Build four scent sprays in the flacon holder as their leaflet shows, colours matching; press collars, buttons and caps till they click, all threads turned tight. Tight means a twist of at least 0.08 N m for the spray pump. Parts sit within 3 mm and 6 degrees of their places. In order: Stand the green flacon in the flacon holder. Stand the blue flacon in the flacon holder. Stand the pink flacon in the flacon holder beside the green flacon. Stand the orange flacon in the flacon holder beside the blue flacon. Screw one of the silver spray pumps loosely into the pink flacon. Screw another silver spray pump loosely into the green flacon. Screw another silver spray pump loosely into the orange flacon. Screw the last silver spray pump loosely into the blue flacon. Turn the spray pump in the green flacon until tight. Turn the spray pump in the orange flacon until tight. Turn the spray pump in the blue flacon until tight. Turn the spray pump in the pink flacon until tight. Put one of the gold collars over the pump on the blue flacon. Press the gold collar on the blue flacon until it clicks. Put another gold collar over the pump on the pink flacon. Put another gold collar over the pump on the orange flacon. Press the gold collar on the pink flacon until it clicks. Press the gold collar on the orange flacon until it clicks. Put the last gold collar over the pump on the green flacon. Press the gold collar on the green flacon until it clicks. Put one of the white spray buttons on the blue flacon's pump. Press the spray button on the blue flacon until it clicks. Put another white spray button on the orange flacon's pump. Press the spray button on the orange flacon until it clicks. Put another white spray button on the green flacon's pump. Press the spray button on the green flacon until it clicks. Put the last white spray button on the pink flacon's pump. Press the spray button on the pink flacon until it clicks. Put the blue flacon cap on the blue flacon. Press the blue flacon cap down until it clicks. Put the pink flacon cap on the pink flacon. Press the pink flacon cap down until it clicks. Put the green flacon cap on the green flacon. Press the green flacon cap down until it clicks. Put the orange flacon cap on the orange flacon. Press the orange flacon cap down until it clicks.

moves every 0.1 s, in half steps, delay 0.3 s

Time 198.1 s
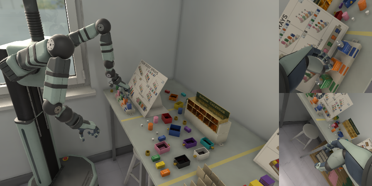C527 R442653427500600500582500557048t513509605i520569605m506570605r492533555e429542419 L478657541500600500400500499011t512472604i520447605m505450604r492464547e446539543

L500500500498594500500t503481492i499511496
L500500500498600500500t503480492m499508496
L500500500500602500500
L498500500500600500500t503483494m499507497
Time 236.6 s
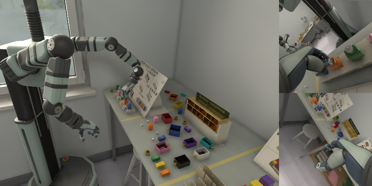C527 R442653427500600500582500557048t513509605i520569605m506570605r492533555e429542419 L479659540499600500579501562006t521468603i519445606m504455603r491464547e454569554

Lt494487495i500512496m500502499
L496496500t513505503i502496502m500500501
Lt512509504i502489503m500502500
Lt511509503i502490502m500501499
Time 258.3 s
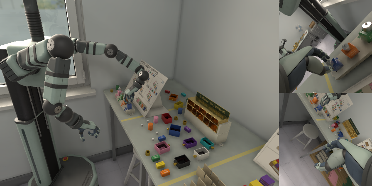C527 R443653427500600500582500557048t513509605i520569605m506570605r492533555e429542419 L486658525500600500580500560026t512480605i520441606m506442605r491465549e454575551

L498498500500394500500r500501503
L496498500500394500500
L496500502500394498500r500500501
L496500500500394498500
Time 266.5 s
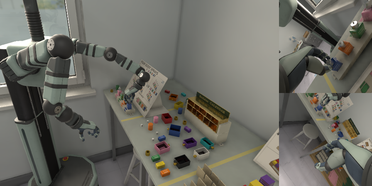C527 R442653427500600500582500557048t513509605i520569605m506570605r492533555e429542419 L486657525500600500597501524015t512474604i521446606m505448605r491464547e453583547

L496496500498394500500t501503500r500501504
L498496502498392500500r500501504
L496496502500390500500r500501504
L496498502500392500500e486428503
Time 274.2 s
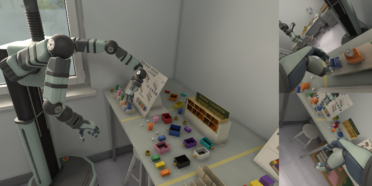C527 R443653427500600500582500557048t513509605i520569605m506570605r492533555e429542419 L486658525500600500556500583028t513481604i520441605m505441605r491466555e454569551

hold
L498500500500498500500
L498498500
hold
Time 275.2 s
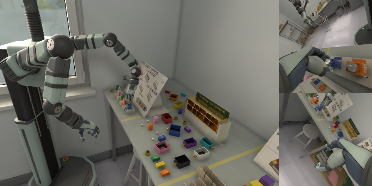C527 R442653427500600500582500557048t513509605i520569605m506570605r492533555e429542419 L486658526500600500528500596027t513481604i520441605m505441605r491466555e453561550

hold
hold
L496500498498502500500t500497500i500503500m500503500
L496500496498504500500t500494500i500506500m500506500
L496500498500504500500t500491500i500507500m500507500
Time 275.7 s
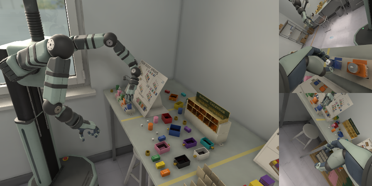C527 R442653427500600500582500557048t513509605i520569605m506570605r492533555e429542419 L486658525500600500528500596027t513481604i520441605m505441605r491466555e453561550

Lt500496500
Lt500496500i500505500m500505500
Lt500493498i499503499m500503499
Lt502476490i498511496m499510495r500500498
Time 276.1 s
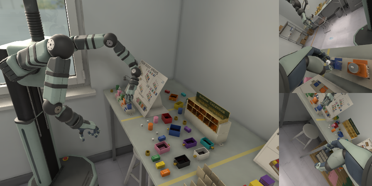C527 R442653427500600500582500557048t513509605i520569605m506570605r492533555e429542419 L486658525500600500530500595015t513475605i520447605m505447605r491466555e454562550

L496498500500502500500t505463479i497517492m499516490
L498498500500516500500t506462477i497520491m499518490r500500497
L498498500500532500500t505464478m498519489
L496498500500548500500i498522490r500500498
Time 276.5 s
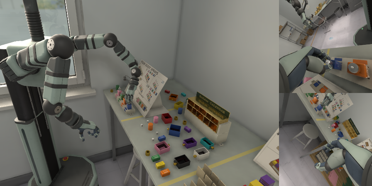C527 R442653427500600500582500557048t513509605i520569605m506570605r492533555e429542419 L486658525499600500530500595010t513472604i520448605m505449605r491466554e454562550

L496498498500558500500t502465478i502523489m500517490r500500498
L496498498500562500500r500500498
L496500500500562498500
L496500502500554498500t496467480r500499498
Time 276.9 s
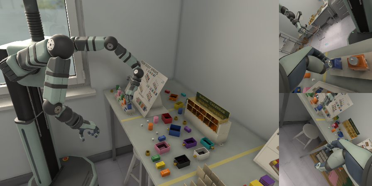C527 R442653427500600500582500557048t513509605i520569605m506570605r492533555e429542419 L486658524499600500559501581009t518470603i516446605m504450604r491466551e454570550

L494498503500542500500
L494498505500524500500t492468481m500514492r500499498
hold
Lt489469481r500499498
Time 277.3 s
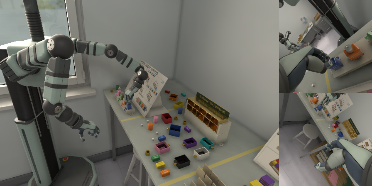C527 R443653427500600500582500557048t513509605i520569605m506570605r492533555e429542419 L486659524500600500583500555006t523468602i520447605m504452603r491466549e454580551

hold
Lt492475487i498517493m501509495
L496496502t496492497i499506498m501503498r500500501
Lt500501500i499500500m500499500r500501501
Li499500500
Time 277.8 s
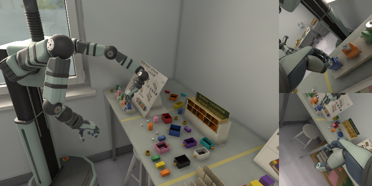C527 R442653427500600500582500557048t513509605i520569605m506570605r492533555e429542419 L486658524500600499587501550005t523468602i520447605m504453603r491464547e454582551

L494498501502498500500t499500500i500500499
L494498501500478500500m500499500
L496500498500454500500t499501500i500498500m500497500
L494500501500430500500t496508500i500494500m500491500r500500502
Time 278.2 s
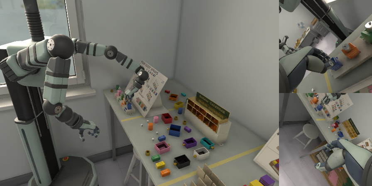C527 R442653427500600500582500557048t513509605i520569605m506570605r492533555e429542419 L486658525500600500587500550009t524470603i519445606m504452604r491465548e454582551

L494498501500414500500t492510501i500493500m501489501r500501505e503416484
L496494504500406500500t491508501i500497500m501493501
L496496504500408500500i500501500m501497501r500500505
L496500502500420500500i500503500m501500501
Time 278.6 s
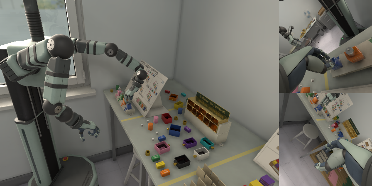C527 R443653427500600500582500557048t513509605i520569605m506570605r492533555e429542419 L486659525500600500562500578019t521475603i520440605m504446604r491465549e454570549

L496500502500438500500t498500501
L496500500500466500500
hold
hold
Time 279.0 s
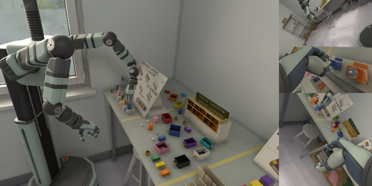C527 R442653427500600500582500557048t513509605i520569605m506570605r492533555e429542419 L486658525500600500505500600027t514481604i520440605m505441605r491466555e453557548

L498498500500500500500
hold
hold
L500498498500502500500t500496500i500503500m500504500
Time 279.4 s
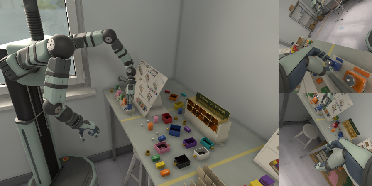C527 R443653427500600500582500557048t513509605i520569605m506570605r492533555e429542419 L486658525500600500495500600027t513480605i520441605m505441605r491466555e453555548

L502498498500504500500t500494500i500506500m500505500
Lt500494500i500507500m500505500
Lt500495500m500505500
Lt500495500i500505500m500505500
Lt501484495i499507498m500506497
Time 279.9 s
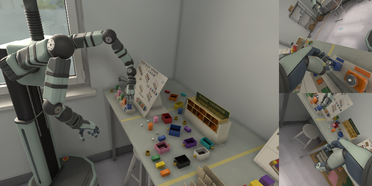C527 R442653427500600500582500557048t513509605i520569605m506570605r492533555e429542419 L486658525500600500497500600017t513476605i520446605m505446605r491466555e453556548

Lt504469485i498514494m499512493r500500498
L498500500500504498500t506462477i497518491m499516490
L498498500500516498500t505465479i496519491r500500498
L498498500500532500500t506466479i495521490m500518490r500500498
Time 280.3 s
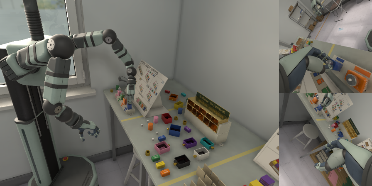C527 R442653427500600500582500557048t513509605i520569605m506570605r492533555e429542419 L486658525499600500497500600010t513472604i520448605m505449605r491466554e453556548

L498498500500548500500i497524489m500519489r500500498
L498498500500558500500t504473485i497522491m501514492r500500498
L496498500500564500500t501480490i493517493m501512494r500500498
L496498500500562500500i497521492m501510495r500499498
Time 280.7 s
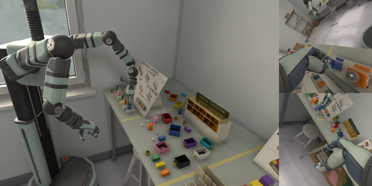C527 R442653427500600500582500557048t513509605i520569605m506570605r492533555e429542419 L486658525500600500518500598006t514467603i524447605m503449604r491466552e453560548

L496498500500552500500t496479490i501522491m501508496r500499498
L496498500500542500500t494478489i499522491r500499498
L496498500500524500500t493476488i499523491r500499498
Lt492474486i500524490
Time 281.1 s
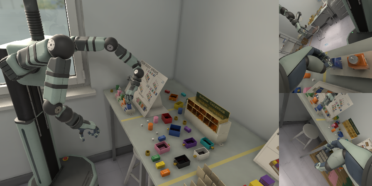C527 R443653427500600500582500557048t513509605i520569605m506570605r492533555e429542419 L486658525500600500558500582007t520468603i517444606m505454603r491465549e454571550

Lt492471483i499526488m500508495
L494498501500500500500t492468481i503528487m500509495
Lt494473485i502526488m500506496
Lt495487495i498512496m499503499
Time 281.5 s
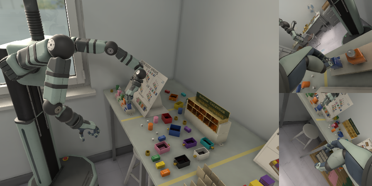C527 R442653427500600500582500557048t513509605i520569605m506570605r492533555e429542419 L487658525500600500566500575006t521468603i514445605m505455602r491464547e454575551

L494496501t500499500i495500500m499500500
Lt500500499i496499500m500499500
Lm500498500
Lt499500500i497500500
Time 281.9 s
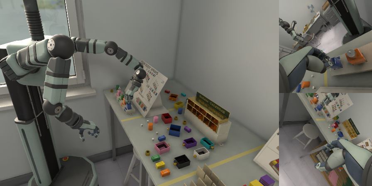C527 R442653427500600500582500557048t513509605i520569605m506570605r492533555e429542419 L486658525500600500566500575007t522469603i518444606m504455603r491464547e454575551

Lt499501500i498499499m500498500
Lt497507500i498495499m500492500r500501501
Lt493511501i502494500m501486502r500501504
Lt493509501i504496500r500501504
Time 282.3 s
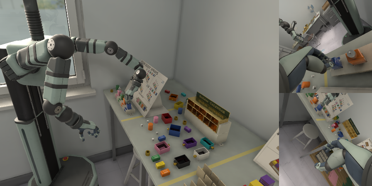C527 R442653427500600500582500557048t513509605i520569605m506570605r492533555e429542419 L486658525500600500566500575010t522471603i514442606m504453603r491464547e454574551

Li503500500m501493502r500501505
Lt497502501i502502500r500501504
Li502503500r500501504
Li502503500
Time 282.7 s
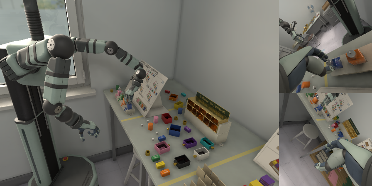C527 R442653427500600500582500557048t513509605i520569605m506570605r492533555e429542419 L486658525500600500566500575030t515481604i517437605m505440605r491465552e454574551

L496484502t499500500
L496464502e498468502
L497454506500488500500e499444506
L495462516500466500500e497436506
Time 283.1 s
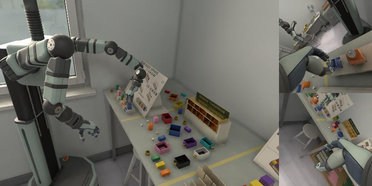C527 R442653427500600500582500557048t513509605i520569605m506570605r492533555e429542419 L486657525500600500566500575029t513482605i519440605m505439605r491466555e454574551

L496476526500446500500
L499486530500434500500
L501494530500430500500
L501498532500428500500
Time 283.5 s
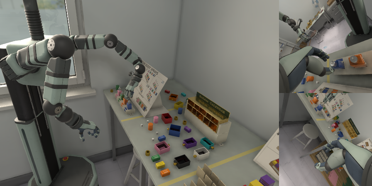C527 R442653427500600500582500557048t513509605i520569605m506570605r492533555e429542419 L487650528500600500548500587029t513482605i520440605m505439605r491466556e453560551

L501498530500428500500
L501496530500428500500
L501496530502428500500
L501496530502428500500
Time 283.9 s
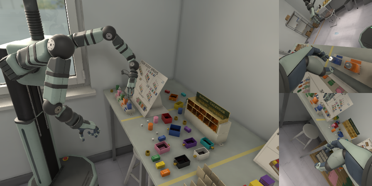C527 R442653427500600500582500557048t513509605i520569605m506570605r492533555e429542419 L487649534500600499498501600029t513482605i520440605m505439605r491466556e451549554

L499496530500430500500
L499498530500430500500
L498498528500428500500
L498496526502428498500
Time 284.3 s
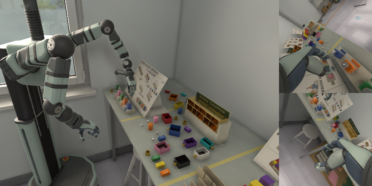C527 R442653427500600500582500557048t513509605i520569605m506570605r492533555e429542419 L487649539500600500454500589029t513482605i520440605m505439605r491466556e449543556

L496496526502428498500
L494496527500430500500
L494496527500430500500
L492498525500428500500
